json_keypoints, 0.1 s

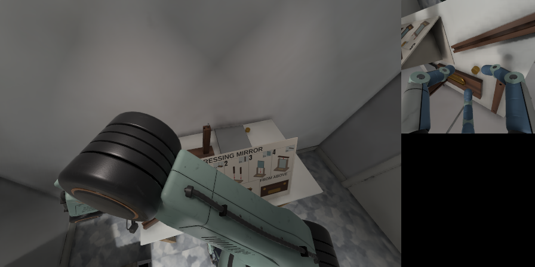R 263 305 113, 14 -57 -81, 63 68 -37, 58, tips 0 -37 146, 32 19 146, -32 19 146. Base. Camera 45 188 758, 58 -18 -80, -30 -96 0
{"arm": {"points": [245.3, 374.2, 210.0, 237.9, 278.9, 127.6, 287.3, 332.1, 98.7], "thumb": [0.0, -37.0, 146.4], "index": [32.0, 18.7, 146.4], "middle": [-32.2, 18.6, 146.4]}, "base": [0.0, 0.0, 0.000]}

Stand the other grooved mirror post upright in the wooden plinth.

{"arm": {"points": [228.7, 388.1, 210.6, 217.5, 298.4, 122.5, 276.1, 346.0, 101.4], "thumb": [0.0, -37.1, 146.4], "index": [32.5, 18.4, 146.3], "middle": [-32.3, 18.6, 146.3]}}
